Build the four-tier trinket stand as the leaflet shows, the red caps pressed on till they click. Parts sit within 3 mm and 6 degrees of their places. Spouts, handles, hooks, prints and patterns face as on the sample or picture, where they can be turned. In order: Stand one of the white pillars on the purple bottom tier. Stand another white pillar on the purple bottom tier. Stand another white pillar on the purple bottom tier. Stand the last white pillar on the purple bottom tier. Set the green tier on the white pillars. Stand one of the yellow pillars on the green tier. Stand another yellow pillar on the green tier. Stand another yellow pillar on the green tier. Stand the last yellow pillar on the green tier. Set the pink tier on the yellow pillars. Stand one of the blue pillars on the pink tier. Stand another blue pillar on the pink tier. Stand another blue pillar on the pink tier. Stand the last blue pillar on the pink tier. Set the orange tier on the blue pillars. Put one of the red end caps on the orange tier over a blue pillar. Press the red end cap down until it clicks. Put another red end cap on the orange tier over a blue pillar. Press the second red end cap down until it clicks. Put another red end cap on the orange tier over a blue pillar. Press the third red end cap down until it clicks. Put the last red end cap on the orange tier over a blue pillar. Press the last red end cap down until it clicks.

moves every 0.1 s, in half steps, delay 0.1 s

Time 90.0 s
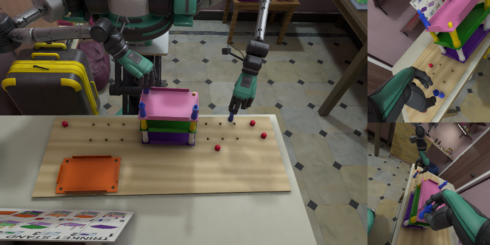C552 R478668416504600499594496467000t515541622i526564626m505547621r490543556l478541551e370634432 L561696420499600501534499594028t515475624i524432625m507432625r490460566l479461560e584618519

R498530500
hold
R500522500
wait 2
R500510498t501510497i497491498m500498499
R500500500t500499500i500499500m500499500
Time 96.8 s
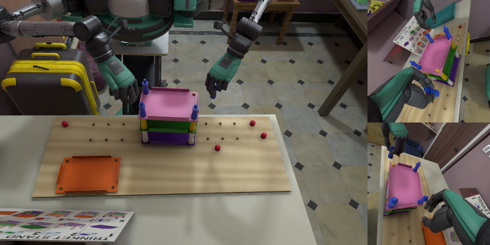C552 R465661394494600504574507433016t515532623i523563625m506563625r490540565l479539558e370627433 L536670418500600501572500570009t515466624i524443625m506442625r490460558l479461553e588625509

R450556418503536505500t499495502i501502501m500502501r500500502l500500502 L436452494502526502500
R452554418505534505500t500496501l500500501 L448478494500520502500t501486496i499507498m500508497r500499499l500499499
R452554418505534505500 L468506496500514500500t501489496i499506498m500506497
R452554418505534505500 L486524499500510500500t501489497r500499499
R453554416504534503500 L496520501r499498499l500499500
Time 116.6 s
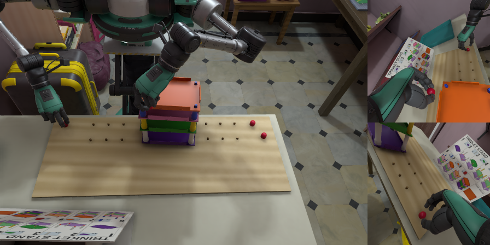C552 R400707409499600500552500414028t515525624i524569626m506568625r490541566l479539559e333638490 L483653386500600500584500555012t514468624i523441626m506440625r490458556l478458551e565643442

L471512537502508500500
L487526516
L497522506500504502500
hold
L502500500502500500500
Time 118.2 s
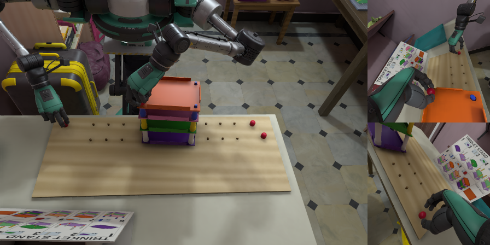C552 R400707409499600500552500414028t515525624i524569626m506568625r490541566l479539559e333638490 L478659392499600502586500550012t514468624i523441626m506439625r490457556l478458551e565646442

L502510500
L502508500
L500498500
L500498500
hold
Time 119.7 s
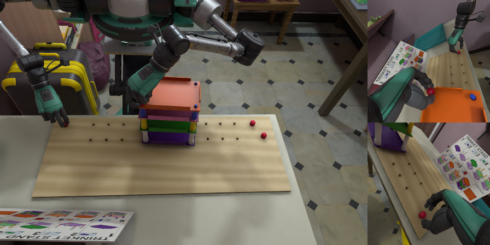C552 R400707409499600500552500414028t515525624i524569626m506568625r490541566l479539559e333638490 L478660392499600502586500550017t513470624i524439626m506437625r490457556l478458551e565646443

Lt501505500i500493500m500495500r500501502l500500503
Lt501503500i500496500m500498500r500502506l500501504
Lt501501500r500501504l501502506
Lm501501500r500501507
Lt501500500r500501505l501500502
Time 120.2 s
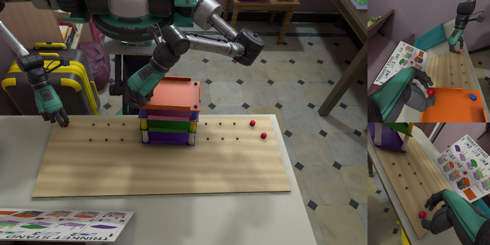C552 R400707409499600500552500414028t515525624i524569626m506568625r490541566l479539559e333638490 L478660392499600502586500550027t514474624i524433626m506433625r490459561l478460556e565646443

Lr500501503l501500502
Lr500500502
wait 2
L500498500
L500490500
L500480500t500497500i500504500m500503500
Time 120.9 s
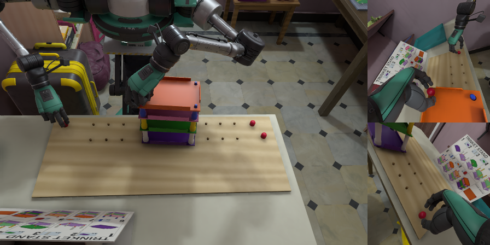C552 R400707409499600500552500414028t515525624i524569626m506568625r490541566l479539559e333638490 L478660392499600502586500550027t515474624i524433626m507433625r490460566l479460559e565646443

L500476498498500498500t500495500i500506500m500505500
L500478498t500495500i500506500m500505500
L500486500t500495500i500506500m500505500
Lt500496500i500506500m500505500
Lt500496500m500505500
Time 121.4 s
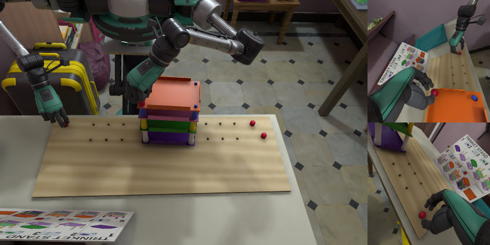C552 R400707409499600500552500414028t515525624i524569626m506568625r490541566l479539559e333638490 L478655392500600501586500550015t515469624i524439626m507438625r490460566l479460559e564644441

Lt500496500m500504500
Lm500501500
Lt500496499i499503499m500502499r500500499
L502504500t500499500i500501500m500501500r501500500
L504508503t500496499i500502499m500503499r500500499
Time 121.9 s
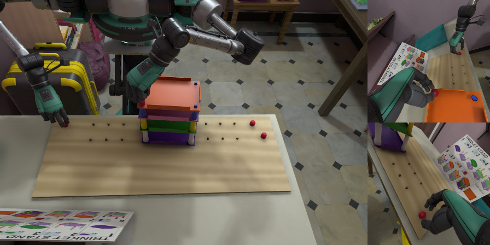C552 R400707409499600500552500414028t515525624i524569626m506568625r490541566l479539559e333638490 L478655392500600501586500550005t515464624i524444626m507443625r490460566l479460559e564644441

L502510502t500499500i501499500m500500501r500500501
L500510500i500499500
L500514500t500501501
L502516500
L502518500
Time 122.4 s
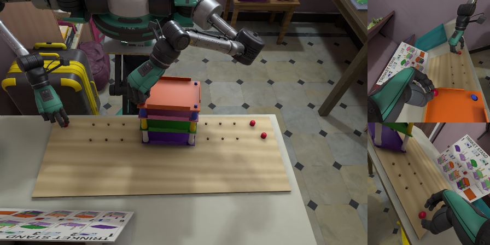C552 R400707409499600500552500414028t515525624i524569626m506568625r490541566l479539559e333638490 L478657392499600501586500550002t515461624i524445625m507444626r490460567l479460559e565645442

L502522500
L502526500r500500499
L502528500t500502501m499501499
L500532500t500503501
L500538498
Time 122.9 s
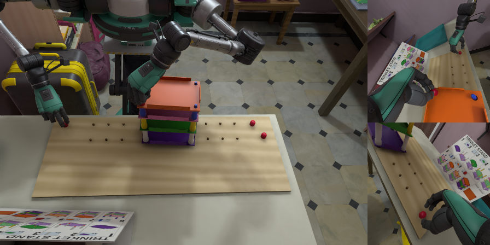C552 R400707409499600500552500414028t515525624i524569626m506568625r490541566l479539559e333638490 L479658392499600500586501551002t515461624i524444625m506443626r490460566l479460559e565646443

L502542498m500502499
L502544498t501504501
L501502494502500500500m501503499
L501502496502500498500t502505501
R501500496 L500506498t502504501
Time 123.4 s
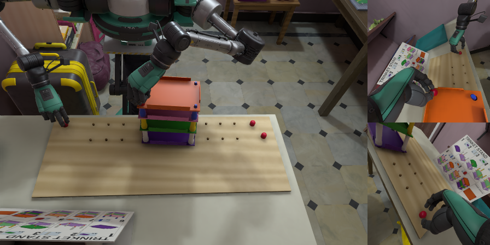C552 R400707409499600500552500414028t515525624i524569626m506568625r490541566l479539559e333638490 L478657392499600500586501551003t514461624i524444625m506443625r490460566l479460559e565646442

hold
Lt501502501m500500501
hold
L502504500502500498500t501501501
R500510500 L502486502503498496500
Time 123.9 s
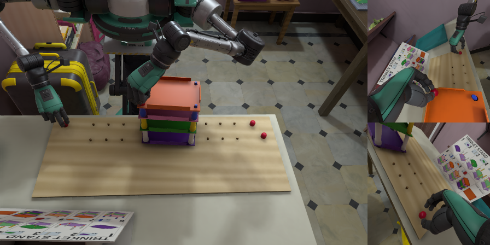C552 R400707409499600500552500414028t515525624i524569626m506568625r490541566l479539559e333638490 L478657392499600500586501551004t515463624i524444625m507445625r490460566l479460559e565646442

R498518500t500503500i500497500m500498500 L504462503502494498500t501504501i501497500m500497499
R498522500t500505500i500494500m500496500 L516440503500488500500t500508500i500491500m500492499
R500522500t500505500i500494500m500496500 L534434504500484500500t499510500i500488500m500488500
R502514500t500505500i500494500m500495500 L560450505500482500500t499508499
Rt500504500i500494500m500495500 L582472505500482500500
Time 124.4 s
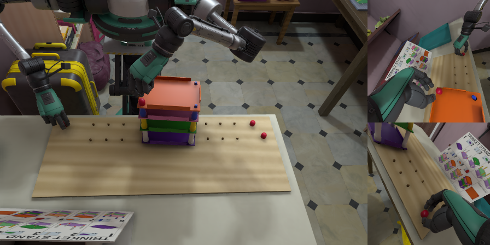C552 R400712409499600500552500414020t515529624i524564626m506565625r490541566l479539559e333638489 L482647392500600501582499557019t515470625i524437625m507437625r490460566l479460559e565641442

Rt500505500i500493500m500495500 L599500506500482500500
Rt500501499i499498499m499500500 L602518507502480500500e561500576
Rt501507498i499497498m500499499r500500499 L602528507502480498500
R500498502t501512496i499495498m500497498r500500497l500500497 L602532509500480498500
R500484500t501510497 L602534509500478500500
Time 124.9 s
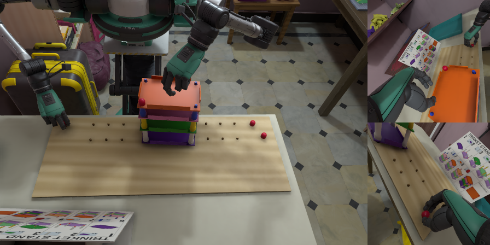C552 R400712409499600500552500414015t515531625i524560626m506562625r490541566l479539559e333638489 L507647394500600502570499571028t515475624i524432625m507432626r490460566l479460559e579640459

R502464498500498500500r500500497l501500497 L601532506500478500500
R517444487500494500500m500496499r500500497l501501498 L601532506500480498500
R532432471500492500500i498494498l501501498 L600534508500480498500
R553436457500490500500r500500497l500500498 L602534507500480500500
R569446446500490500500t502509498l500500498 L603534505500480500500
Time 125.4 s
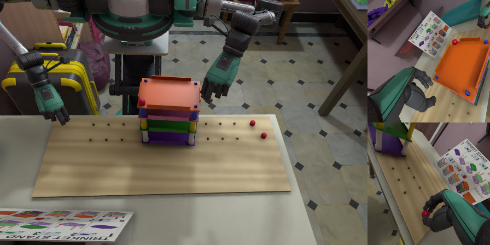C552 R404701406499600500555500416013t515532624i524560626m507562625r490541562l479540555e333637486 L534656396500600501555499584028t515475624i524432625m507432626r490460566l479460559e588636483

R580454440500490500500r500501497l500500498 L603534505500480498500
R582456440500490500500t502510497l500501498e537480399 L601534506500478498500
R584456444500490500500r500501497l500501498e547476403 L600532508500478500500e498480546
R583454446500490500500e551474412 L600534508500480500500
R586452451500490500500r500501498l500501499 L599538506500480500500
